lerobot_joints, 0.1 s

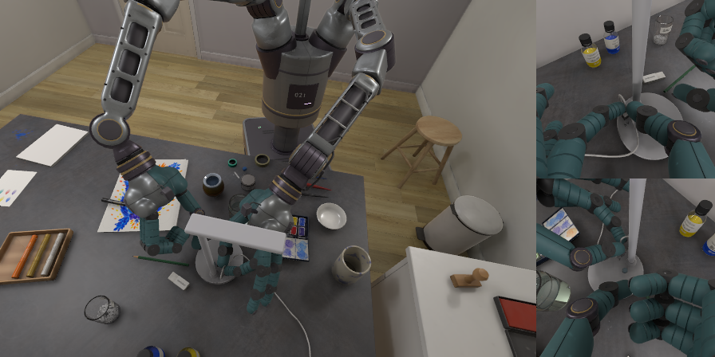R joints 33 54 -1 60 34 48 -8, 910 -517 85, 52 43 -74, 63 -78 -1, 0, tips 0 0 232, 37 18 174, 0 18 173, -37 18 173. L joints -9 92 42 42 -51 21 66, 982 -428 73, 46 -65 -61, -84 -54 -6, 0, tips 0 16 233, 37 -132 228, 0 -12 235, -37 -131 229. Torso joints 20. Camera 1228 -406 756, -60 15 -78, 17 98 6
{"right_j1.pos": 33.3, "right_j2.pos": 54.4, "right_j3.pos": -0.7, "right_j4.pos": 60.0, "right_j5.pos": 34.4, "right_j6.pos": 48.4, "right_j7.pos": -7.7, "right_grip.pos": 0, "right_thumb_x.pos": 0.0, "right_thumb_y.pos": 0.0, "right_thumb_z.pos": 231.8, "right_index_x.pos": 36.8, "right_index_y.pos": 17.5, "right_index_z.pos": 173.5, "right_middle_x.pos": 0.0, "right_middle_y.pos": 18.3, "right_middle_z.pos": 173.0, "right_ring_x.pos": -36.8, "right_ring_y.pos": 17.6, "right_ring_z.pos": 173.3, "left_j1.pos": -8.9, "left_j2.pos": 91.6, "left_j3.pos": 42.0, "left_j4.pos": 42.3, "left_j5.pos": -51.2, "left_j6.pos": 20.6, "left_j7.pos": 65.9, "left_grip.pos": 0, "left_thumb_x.pos": 0.0, "left_thumb_y.pos": 15.8, "left_thumb_z.pos": 232.5, "left_index_x.pos": 36.8, "left_index_y.pos": -131.5, "left_index_z.pos": 228.5, "left_middle_x.pos": 0.0, "left_middle_y.pos": -12.5, "left_middle_z.pos": 235.2, "left_ring_x.pos": -36.8, "left_ring_y.pos": -131.4, "left_ring_z.pos": 228.8, "t1.pos": 20.1}

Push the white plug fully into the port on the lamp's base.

{"right_j1.pos": 32.9, "right_j2.pos": 56.3, "right_j3.pos": -0.5, "right_j4.pos": 59.6, "right_j5.pos": 34.5, "right_j6.pos": 45.8, "right_j7.pos": -8.4, "right_grip.pos": 0, "right_thumb_x.pos": 0.0, "right_thumb_y.pos": 0.4, "right_thumb_z.pos": 231.8, "right_index_x.pos": 36.9, "right_index_y.pos": 17.6, "right_index_z.pos": 173.4, "right_middle_x.pos": 0.0, "right_middle_y.pos": 18.1, "right_middle_z.pos": 172.8, "right_ring_x.pos": -36.9, "right_ring_y.pos": 18.0, "right_ring_z.pos": 173.5, "left_j1.pos": -8.9, "left_j2.pos": 91.7, "left_j3.pos": 42.2, "left_j4.pos": 42.0, "left_j5.pos": -51.1, "left_j6.pos": 20.9, "left_j7.pos": 65.6, "left_grip.pos": 0, "left_thumb_x.pos": 0.0, "left_thumb_y.pos": 9.9, "left_thumb_z.pos": 230.3, "left_index_x.pos": 36.9, "left_index_y.pos": -132.5, "left_index_z.pos": 228.5, "left_middle_x.pos": 0.0, "left_middle_y.pos": -3.9, "left_middle_z.pos": 232.1, "left_ring_x.pos": -36.9, "left_ring_y.pos": -131.4, "left_ring_z.pos": 228.7, "t1.pos": 20.0}
